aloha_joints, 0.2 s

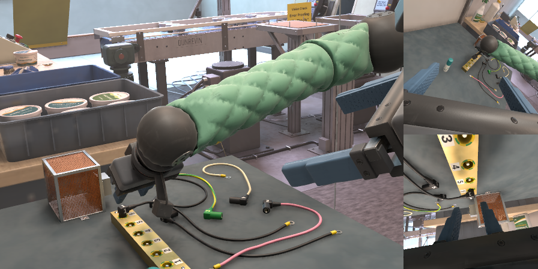R joints 81 0 -94 50 -141 89 -81, 1056 49 83, 51 -53 -68, 71 71 -3, 36. L joints 19 64 -4 124 -107 50 23, 732 390 303, 77 -50 -39, -41 -86 30, 110. Torso joints 685. Camera 750 864 454, 20 -93 -30, -98 -19 -5
[0.327, 1.120, -0.070, 2.168, -1.867, 0.866, 0.403, 1.00, 1.422, -0.003, -1.633, 0.874, -2.462, 1.561, -1.411, 0.33, 0.685]

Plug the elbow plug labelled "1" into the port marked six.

[0.329, 1.120, -0.071, 2.168, -1.867, 0.868, 0.403, 1.00, 1.454, 0.001, -1.616, 0.939, -2.446, 1.629, -1.400, 0.33, 0.684]
